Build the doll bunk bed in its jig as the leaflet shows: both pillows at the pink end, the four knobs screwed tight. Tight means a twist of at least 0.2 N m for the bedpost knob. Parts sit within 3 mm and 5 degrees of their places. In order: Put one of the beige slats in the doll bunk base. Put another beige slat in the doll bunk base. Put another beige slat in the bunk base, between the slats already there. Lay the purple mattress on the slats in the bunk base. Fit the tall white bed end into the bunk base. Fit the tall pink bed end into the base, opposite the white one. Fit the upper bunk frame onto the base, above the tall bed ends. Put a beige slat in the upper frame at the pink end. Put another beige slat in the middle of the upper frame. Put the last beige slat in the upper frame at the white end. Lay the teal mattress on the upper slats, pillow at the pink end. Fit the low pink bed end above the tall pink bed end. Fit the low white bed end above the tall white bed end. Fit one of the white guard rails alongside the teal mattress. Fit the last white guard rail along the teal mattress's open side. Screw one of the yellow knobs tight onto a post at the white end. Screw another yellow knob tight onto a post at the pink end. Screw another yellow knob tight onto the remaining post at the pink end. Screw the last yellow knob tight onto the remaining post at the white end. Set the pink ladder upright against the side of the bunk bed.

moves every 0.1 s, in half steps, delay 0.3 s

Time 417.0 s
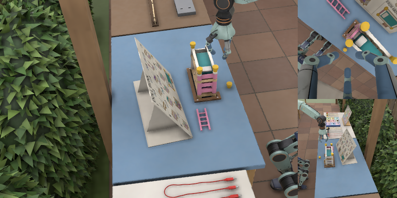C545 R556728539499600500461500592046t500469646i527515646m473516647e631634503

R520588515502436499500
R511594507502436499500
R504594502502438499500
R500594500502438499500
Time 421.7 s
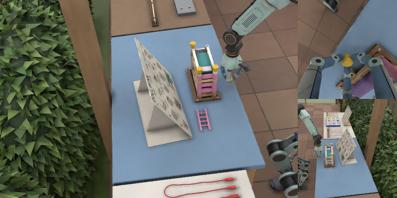C545 R567775546500600500404500474021t500481646i516509646m485509646e614646514

R499448537502438499500
R498454542500438500500
R496458549500436500500
R494462553502436499500
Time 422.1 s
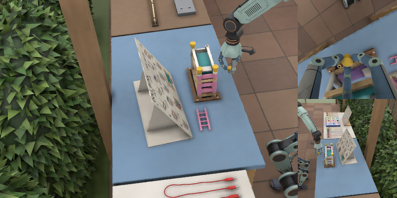C545 R567762552500600500426500433021t500481646i516509646m485509646e620642513

R488464553502438499500
R479464547500438500500
R472462542500436500500
R463462534502438499500
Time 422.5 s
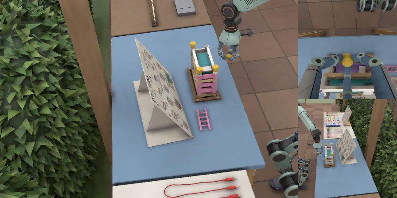C545 R566755562500600500459500409021t500481646i516509646m485509646e621642515

R457462526502438499500
R449464520500436500500
R447468514500438500500
R446472512501440502500
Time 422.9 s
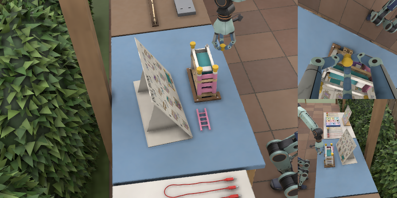C545 R558745571500600500511500401021t500481646i516509646m485509646e618645520

R448478511501444502500
R458490508500456500500
R471506505500474500500
R487514503500490500500
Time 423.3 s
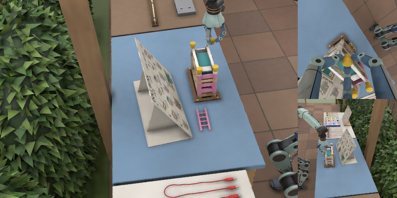C545 R547739574500600500553500415021t500481646i516509646m485509646e613650523

R496510501i485493493m515490492
hold
hold
R500498500
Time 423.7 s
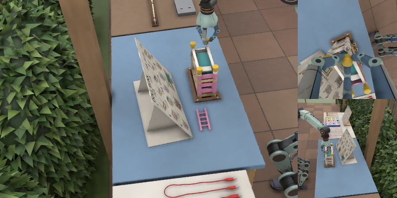C545 R543741575501600500563500423021t500481646i516509646m485509646e609654525

R502500503
R506504511501498502500
R507508515
R507508515500496500500
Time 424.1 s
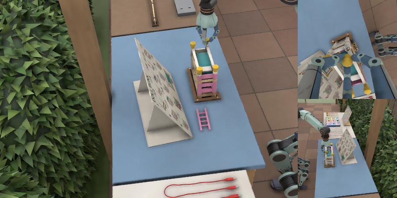C545 R543741575500600500563500422021t500481646i516510646m485508646e610653525

R506506511
R502506506
R500506500
R500508500
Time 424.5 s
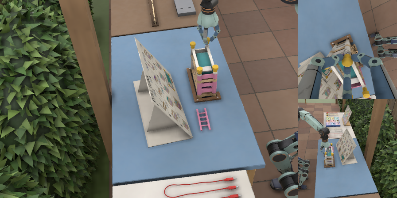C545 R544742578500600500565500424021t500481646i516510646m485508646e610654526

R500508500
R500510500
R500512500
R500510500
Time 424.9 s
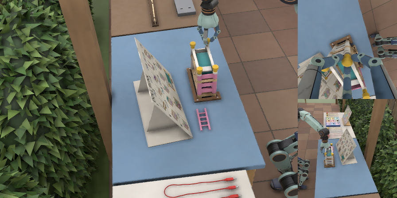C545 R544744578500600500565500424021t500481646i516510646m485508646e610654526

R500506500
hold
Rt500512495i486492493m516492491
hold
hold
